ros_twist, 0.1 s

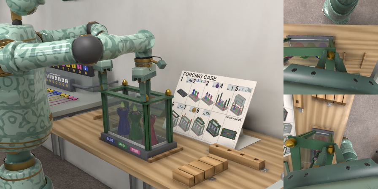R 537 -147 251, 0 0 -100, -54 -84 0, 25. L 375 95 252, 0 1 -100, -37 93 1, 25. Base. Camera 417 -1482 600, 8 97 -24, 99 -9 -5

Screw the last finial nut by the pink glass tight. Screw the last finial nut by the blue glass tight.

right_twist: {linear: {x: 0.000, y: 0.000, z: 0.000}, angular: {x: 0.01, y: -0.01, z: -2.10}}
right_gripper: {position: 0.017}
left_twist: {linear: {x: 0.000, y: 0.001, z: 0.000}, angular: {x: -0.04, y: 0.05, z: -2.12}}
left_gripper: {position: 0.017}
cmd_vel: {linear: {x: 0.000, y: 0.000}, angular: {z: 0.00}}
